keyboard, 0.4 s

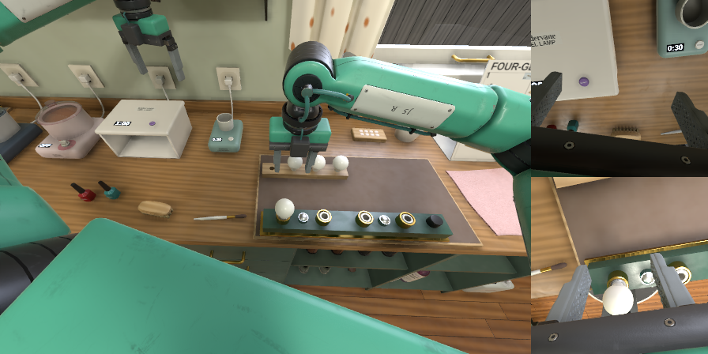R 63 348 300, 0 100 0, 100 0 -3, 60. L -281 248 548, 0 100 0, 95 0 -32, 110. Base. Camera 1367, 0 79 61, 100 0 0

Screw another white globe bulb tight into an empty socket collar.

R> d12 w49 q42
